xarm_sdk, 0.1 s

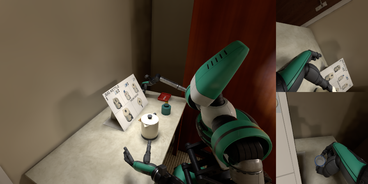R 483 -616 62, 41 24 -88, 50 -87 0, 23, tips 15 19 124, 15 70 125, 7 44 63, -10 42 57, -22 42 51. L 504 140 173, 16 -98 13, -96 -12 27, 96, tips 15 12 123, 21 -106 124, 4 -106 125, -13 -107 122, -28 -104 102. Base. Camera 484 609 705, 2 -89 -46, -100 -1 -2
right.set_servo_cartesian([483.1, -615.9, 62.3, -179.8, -28.4, 30.0])
right.set_gripper_position(200)
right.move_thumb(14.8, 19.4, 124.2)
right.move_index(15.4, 69.7, 125.3)
right.move_middle(6.5, 44.1, 63.1)
right.move_ring(-9.8, 42.1, 56.6)
right.move_little(-21.7, 41.5, 51.5)
left.set_servo_cartesian([504.1, 140.2, 173.4, 63.7, -72.7, 34.3])
left.set_gripper_position(850)
left.move_thumb(15.1, 12.0, 123.1)
left.move_index(21.1, -105.6, 124.2)
left.move_middle(4.0, -106.2, 125.3)
left.move_ring(-12.6, -106.9, 121.5)
left.move_little(-28.1, -104.4, 102.2)
base.move(0.0, 0.0, 0.0)

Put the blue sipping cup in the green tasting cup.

right.set_servo_cartesian([480.1, -638.3, 103.9, -179.8, -28.4, 21.5])
right.set_gripper_position(64)
right.move_thumb(16.1, 33.9, 121.5)
right.move_index(16.4, 55.7, 121.2)
right.move_middle(6.5, 44.4, 63.1)
right.move_ring(-9.9, 42.4, 56.3)
right.move_little(-21.3, 41.5, 51.4)
left.set_servo_cartesian([504.0, 140.4, 173.4, 63.7, -72.7, 34.3])
base.move(-0.1, 0.1, 0.0)
